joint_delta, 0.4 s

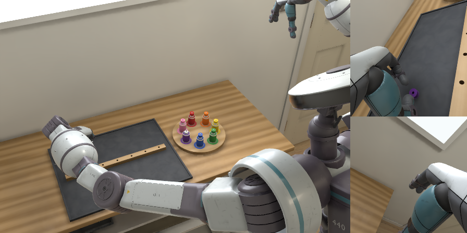R joints 103 63 -47 106 -112 99 -140, 695 -401 530, 0 0 -100, 99 -14 0, 119, tips 21 -14 152, 30 130 154, 6 130 155. L joints 78 34 -38 40 82 -69 -64, 903 426 33, -1 0 -100, -62 78 1, 12, tips 24 -35 133, 26 -81 136, 9 -54 93. Torso joints 494. Camera -356 694 1272, 66 -38 -64, -49 -87 1

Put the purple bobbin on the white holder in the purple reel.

R500500500499500500500500t500500500 L498500490502505510501500t500499500i500500500m500500500
